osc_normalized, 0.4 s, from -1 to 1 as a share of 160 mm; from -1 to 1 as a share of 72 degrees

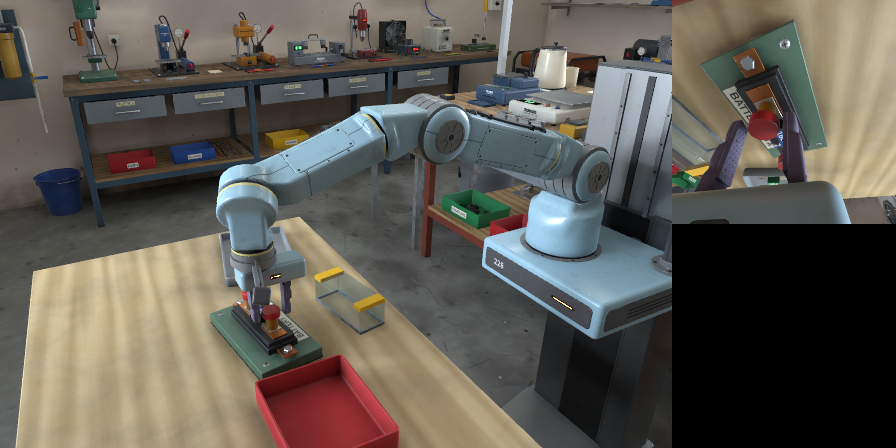R 763 41 929, 0 1 -100, 100 2 0, 40. Base. Camera 945 729 1399, -38 -82 -42, -90 43 -2

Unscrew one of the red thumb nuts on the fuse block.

[-0.038, -0.085, -0.003, 0.002, 0.007, -0.631, -0.11, 0.000, 0.000, 0.000]
